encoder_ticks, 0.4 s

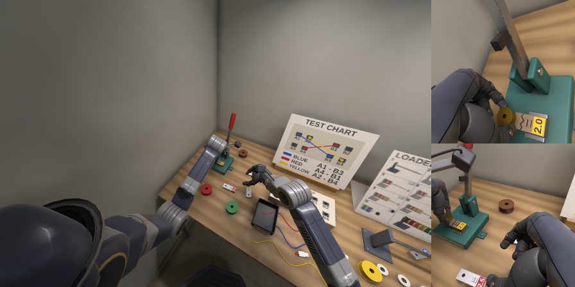R joints 40 27 -71 107 22 -63 58, 494 -3 127, 5 60 -80, 100 -9 0, 26, tips 15 18 124, 15 75 126, 6 43 74, -10 40 66, -22 39 59. L joints 0 35 -15 75 -14 -79 39, 614 176 66, 0 -1 -100, -90 -44 0, 11, tips 14 -29 124, 16 -66 125, 6 -44 70, -10 -40 62, -21 -40 56. Torso joints 599. Base. Camera 113 24 666, 70 21 -68, 29 -96 0
2507,2351,1246,3261,2299,1328,2708,26,15,18,124,15,75,126,6,43,74,-10,40,66,-22,39,59,2051,2442,1880,2898,1884,1146,2495,11,14,-29,124,16,-66,125,6,-44,70,-10,-40,62,-21,-40,56,599,0,0,2048

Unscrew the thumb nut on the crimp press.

2507,2351,1246,3262,2299,1328,2708,26,15,18,124,15,75,126,6,44,74,-9,40,66,-21,39,59,1924,2578,1934,2670,1706,947,2972,0,16,-42,120,17,-53,121,6,-44,67,-10,-41,59,-21,-40,53,599,0,0,2048
